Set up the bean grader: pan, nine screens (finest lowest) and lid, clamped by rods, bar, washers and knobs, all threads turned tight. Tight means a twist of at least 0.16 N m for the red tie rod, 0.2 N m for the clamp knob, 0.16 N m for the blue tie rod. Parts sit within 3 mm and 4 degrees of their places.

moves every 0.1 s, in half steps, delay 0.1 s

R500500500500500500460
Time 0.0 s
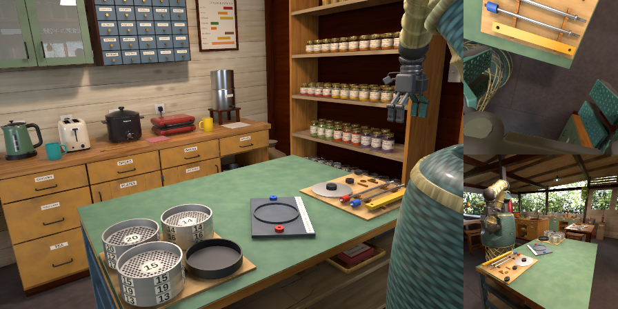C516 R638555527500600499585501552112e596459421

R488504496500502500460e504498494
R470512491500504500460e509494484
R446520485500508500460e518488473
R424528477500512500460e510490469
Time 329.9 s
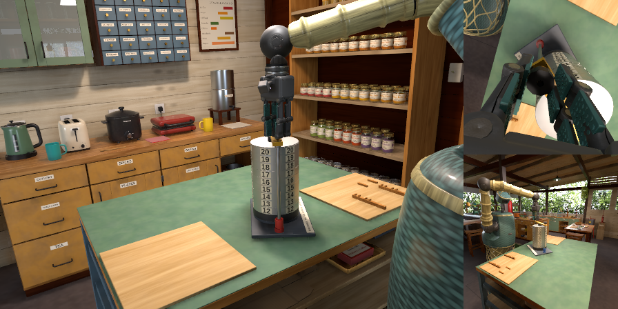C516 R527548483499600500447500585031e644469463

R502500499499602498500
R502500499499602498500
R502500499499602498500
R502500499499602498500
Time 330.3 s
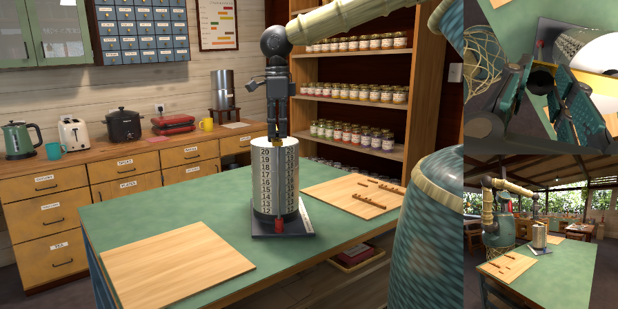C516 R527548483499600500522500598031e637460446

R502500499499604498500e452478415
R502500499499604498500
R500500500499602498500
R500500500499602498500
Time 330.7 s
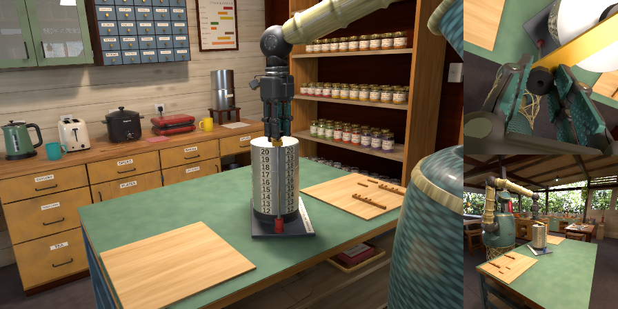C516 R527548483499600500585501553031e628455427

R500500500500602500500e461496442
R500500500500602500500e486498477
R501500502500602500500e497500497
R500500500500604500500e500500500
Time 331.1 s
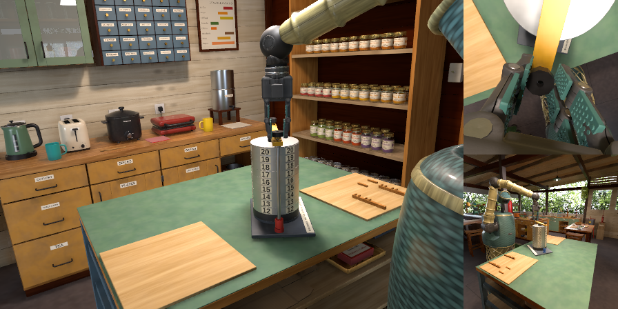C516 R527548483500600500598500478031e619453415

R500500500500602500500e501500502
R500500500500602500500e501500502
R500500500500596500510e501500502
R499500503500560500500
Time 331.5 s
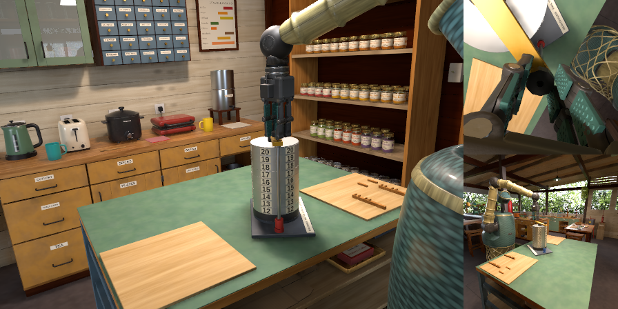C516 R527548482500600500554500416031e619453414

Re499500503
R499500498
R502500499500492500500
R500500500500456500500
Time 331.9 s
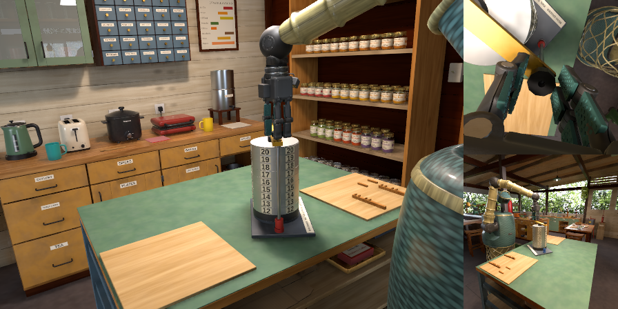C516 R527548483500600500539500408041e619453415

R499500498500416500500
R500500500500398500500e560512594
R502500499500394500500
R500500500500394500500
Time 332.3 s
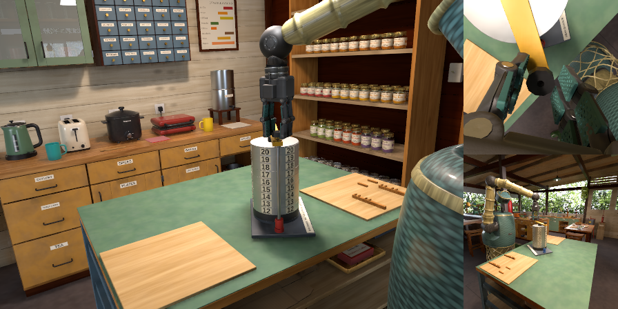C516 R527548483500600501586500449041e628455427

R497500499500396500500e545530592
R497500499500394500500
R501500502498394501500
R502500499499396498500e532542586
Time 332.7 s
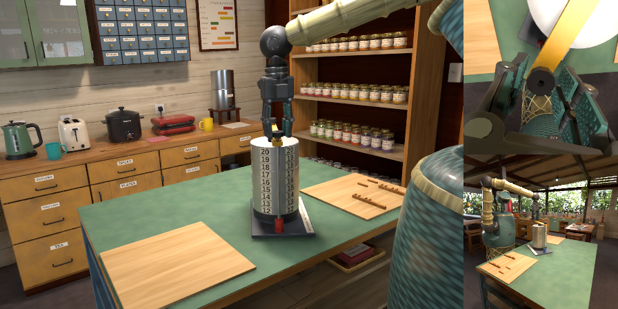C516 R527548483500600501596500527041e638461447

R499500498500396500500
R497500499500394500500
R499500498500394500500e517550574
R499500498500394500500
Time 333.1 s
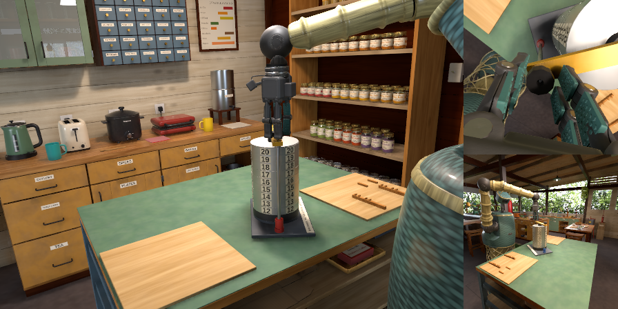C516 R527548483500600500548500588041e644470465

R500502500500394500500
R500500500500396500500e507552563
R499500498500396500500
R500502500500394500500e501554557
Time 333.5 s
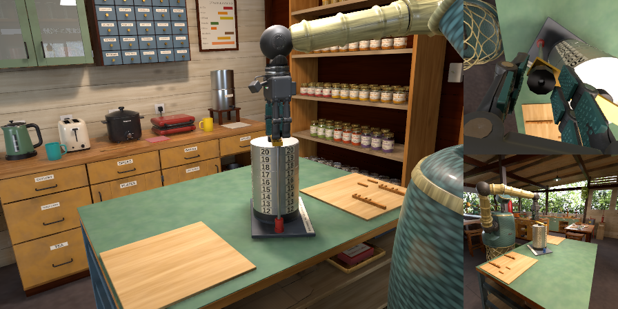C516 R527548483500600500469499595041e647481480

R499502498500394500500
R499500498500394500500e495552548
R499500498500396500500
R499500498500396500500e492552543
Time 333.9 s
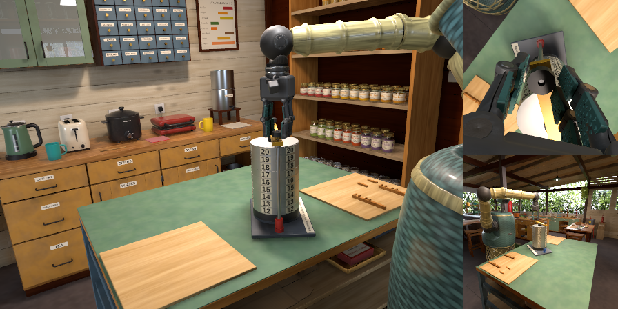C516 R527548483500600500410499544041e647493491

R499500498500394500500
R498502501500394500500e490550537
R500500500500394500500
R499500498500394500500e486550532
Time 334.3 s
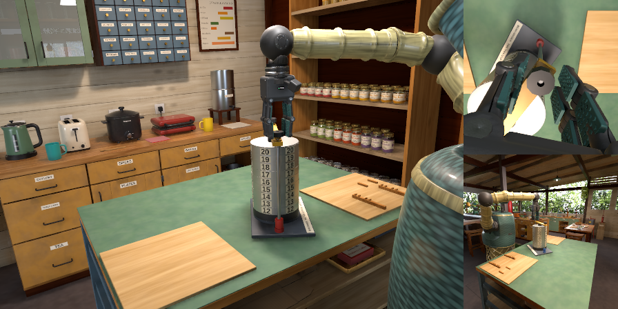C516 R527548483500600500406500465041e645504500

R499500498500396500500
R499502498500394500500e485550529
R500500500500402500500
R500500500500440500500
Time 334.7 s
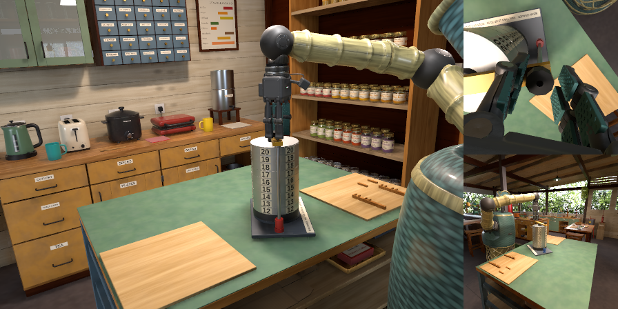C516 R527548483500600500460500408041e642514506

R499500498500480500500
hold
R499500498500500500479
hold
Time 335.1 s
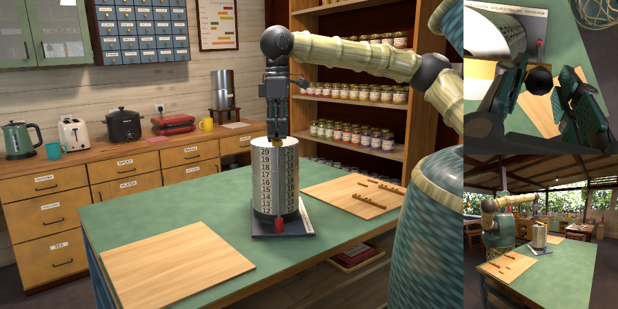C516 R527548483500600500477500403041e641517508

hold
hold
hold
hold
R499500498500544500500e504486492
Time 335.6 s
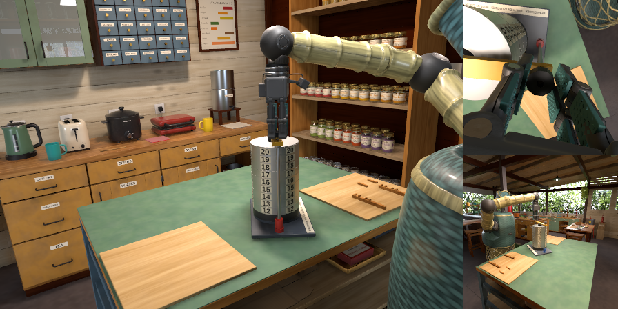C516 R527548483500600500477500403031e641517508

R499500498500590500500
R499500498499606498500e512454475
R500500500499606498500
R500500500499604498500e511454471
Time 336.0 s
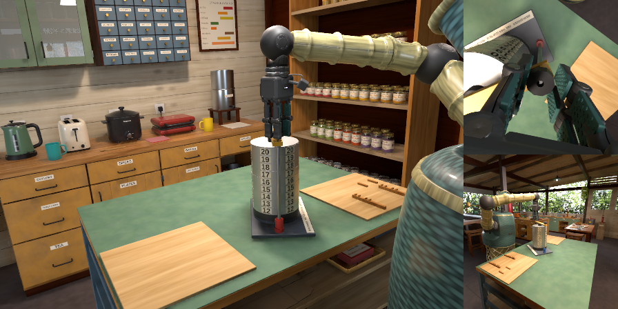C516 R527548483500600500423500436031e643511504

R500500500499606498500
R500500500499606498500e509454465
R500500500499606498500
R500500500499606498500e505452460
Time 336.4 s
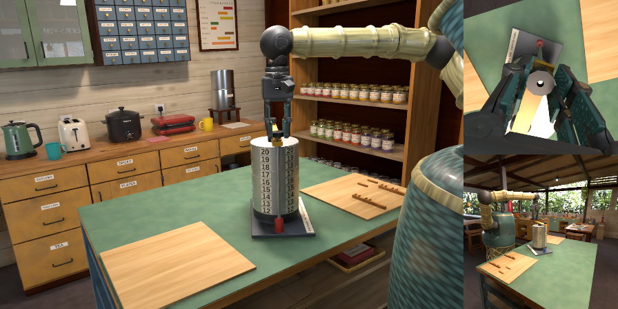C516 R527548483499600500401499511031e646500497

R500500500499606498500
R500500500499606498500e502450457
R502500499499606498500
R502500499499604498500e498450450
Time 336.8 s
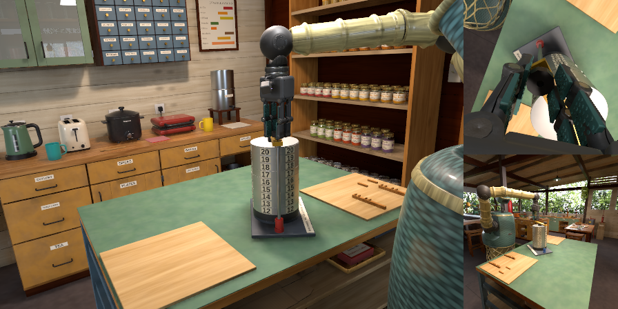C516 R527548483499600500439499580031e647489488

R502500499499606498500
R502500499499606498500e492450441
R502500499499606498500
R502500499497606499500e486450435
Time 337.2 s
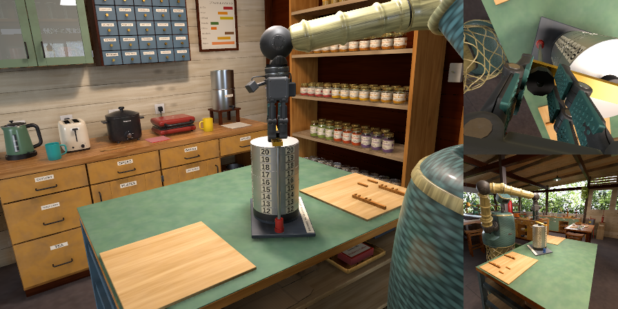C516 R527548483499600500515500599031e646478476

R502500499497606499500
R502500499499606498500e480454429
R501500497499606498500
R501500497499604498500
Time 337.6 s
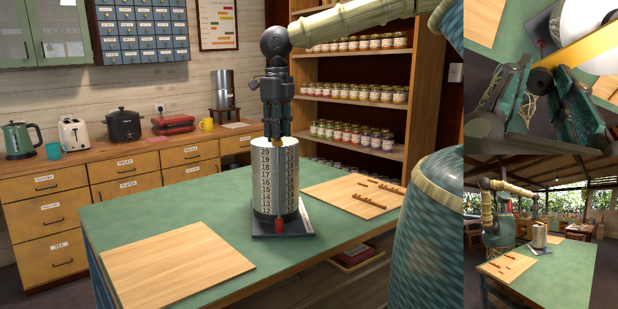C516 R527548483500600500582500557031e643467461

R501500497499606498500e467462416
R499500498500606500500
R500500500500606500500
R499500498499606498500e452472411
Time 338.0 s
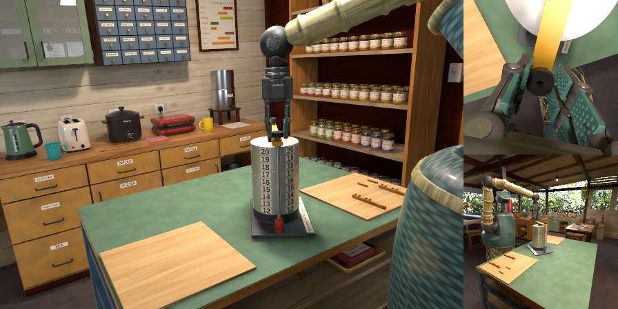C516 R527548483499600500598501480031e636459442

R499500498499606498500
R500500500500604500500
R500500500501596497510e443492416
R498500501501560497500
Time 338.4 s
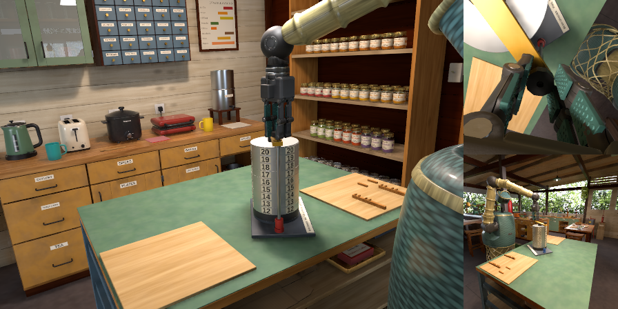C516 R527548482499600500554500416031e624454422

hold
R503500501500502500500
R502500499500492500500
R499500498500456500500
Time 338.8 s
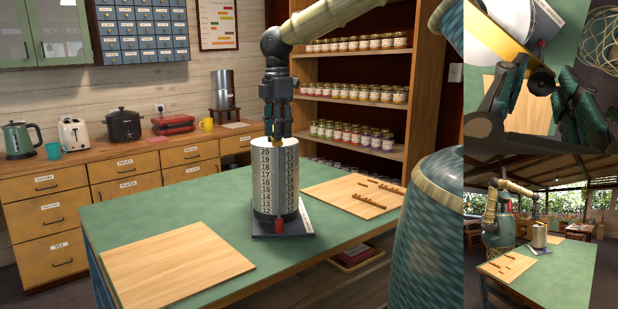C516 R527548483500600500539500408041e620454416

R497500499500416500500
R501500502500396500500e557514592
R503500501500394500500
R500500500500394500500
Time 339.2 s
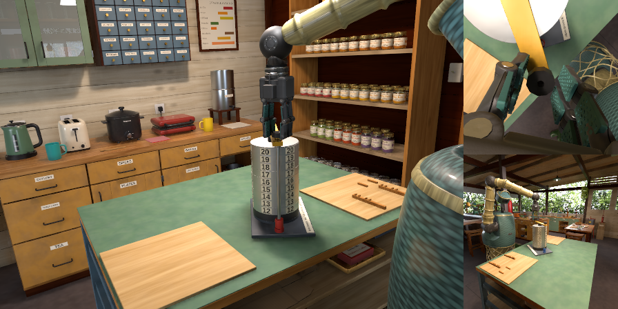C516 R527548483500600500586500449041e628455429

R497500497500394500500e545530592
R499500498500394500500
R501500502500396500500e537540589
R500500500500396500500
